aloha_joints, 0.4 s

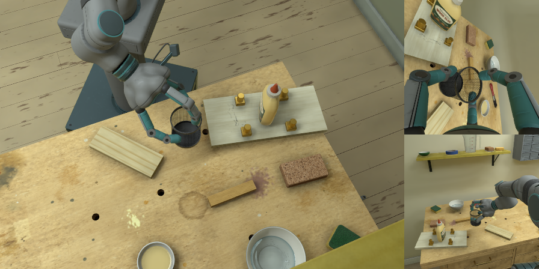R joints 63 -35 54 95 63 44 -29, 381 -399 178, 79 -19 -58, 8 -91 41, 64, tips 0 -48 179, 24 14 173, -42 26 179. Camera 492 -785 1003, -8 40 -91, 97 25 2
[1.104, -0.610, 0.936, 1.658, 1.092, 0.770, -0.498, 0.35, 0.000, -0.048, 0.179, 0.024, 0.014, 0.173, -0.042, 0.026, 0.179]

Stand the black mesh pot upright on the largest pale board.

[0.949, -0.616, 0.934, 1.669, 1.102, 0.798, -0.530, 0.27, 0.000, -0.033, 0.174, 0.025, 0.014, 0.173, -0.028, 0.007, 0.173]
